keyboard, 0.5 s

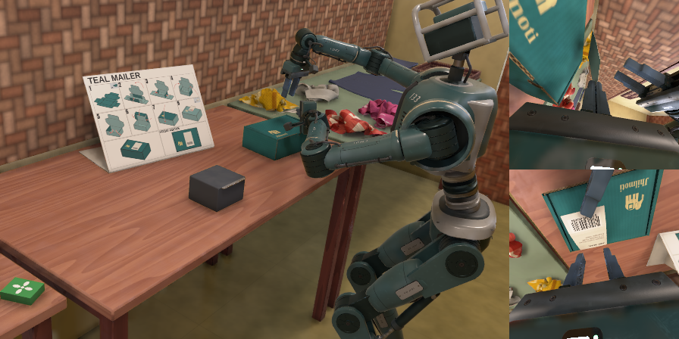R 179 530 1887, -16 98 10, -65 -3 -76, 35. L 225 581 1835, -21 14 97, -13 -98 12, 0. Base. Camera 723, 4 41 91, 99 -10 0

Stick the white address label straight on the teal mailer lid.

R> a15 f67 s1 L> a2 f29 s19 q1
